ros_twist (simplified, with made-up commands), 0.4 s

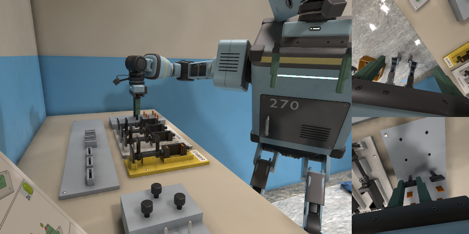R 207 -638 57, 0 0 -100, -63 -77 0, 27. L 432 -4 250, 0 0 -100, 0 -100 0, 110. Base. Camera 969 -13 300, -84 -47 -27, -49 87 2

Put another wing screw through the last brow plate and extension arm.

right_twist: {linear: {x: 0.005, y: 0.001, z: 0.066}, angular: {x: 0.00, y: 0.00, z: 0.00}}
right_gripper: {position: 0.000}
left_twist: {linear: {x: 0.000, y: 0.000, z: 0.000}, angular: {x: 0.00, y: 0.00, z: 0.00}}
left_gripper: {position: 0.110}
cmd_vel: {linear: {x: 0.000, y: 0.000}, angular: {z: 0.000}}
